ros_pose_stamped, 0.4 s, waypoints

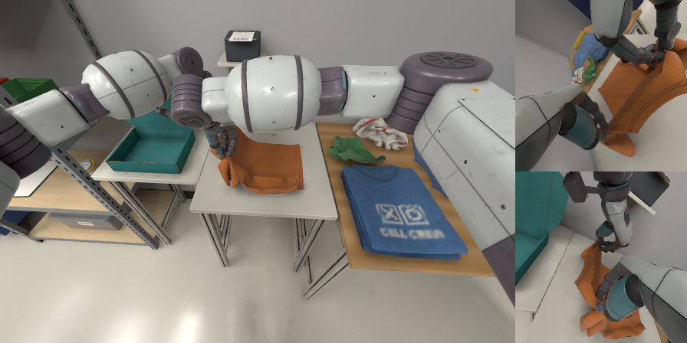R 689 113 153, -8 0 -100, 93 -37 -7, 0, tips 22 52 151, 30 71 154, 6 67 153. L 889 108 153, 40 1 -91, 15 99 7, 0, tips 22 -52 151, 31 -69 155, 6 -64 152. Base. Head 0 48. Camera 217 0 583, 67 0 -74, 0 -100 0
right_pose: {position: {x: 0.6891, y: 0.1128, z: 0.1529}, orientation: {x: -0.828, y: -0.560, z: 0.032, w: 0.020}}
right_gripper: {position: 0.0000}
right_thumb: {thumb_x: 0.0219, thumb_y: 0.0519, thumb_z: 0.1515}
right_index: {index_x: 0.0300, index_y: 0.0709, index_z: 0.1541}
right_middle: {middle_x: 0.0058, middle_y: 0.0666, middle_z: 0.1527}
left_pose: {position: {x: 0.8888, y: 0.1080, z: 0.1532}, orientation: {x: 0.081, y: 0.975, z: 0.020, w: 0.205}}
left_gripper: {position: 0.0000}
left_thumb: {thumb_x: 0.0224, thumb_y: -0.0524, thumb_z: 0.1515}
left_index: {index_x: 0.0307, index_y: -0.0693, index_z: 0.1546}
left_middle: {middle_x: 0.0064, middle_y: -0.0640, middle_z: 0.1521}
base: {forward: 0.0000, left: 0.0000, turn_left: 0.000}
head: {pan: 0.001, tilt: 0.839}

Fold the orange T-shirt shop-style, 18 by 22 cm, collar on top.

right_pose: {position: {x: 0.6883, y: 0.1277, z: 0.1189}, orientation: {x: -0.835, y: -0.549, z: 0.021, w: 0.013}}
right_thumb: {thumb_x: 0.0245, thumb_y: 0.0743, thumb_z: 0.1418}
right_index: {index_x: 0.0293, index_y: 0.0542, index_z: 0.1478}
right_middle: {middle_x: 0.0063, middle_y: 0.0610, middle_z: 0.1499}
left_pose: {position: {x: 0.8870, y: 0.1230, z: 0.1192}, orientation: {x: 0.081, y: 0.977, z: 0.019, w: 0.195}}
left_thumb: {thumb_x: 0.0250, thumb_y: -0.0741, thumb_z: 0.1420}
left_index: {index_x: 0.0291, index_y: -0.0509, index_z: 0.1469}
left_middle: {middle_x: 0.0063, middle_y: -0.0606, middle_z: 0.1500}
base: {forward: 0.0000, left: 0.0002, turn_left: 0.000}
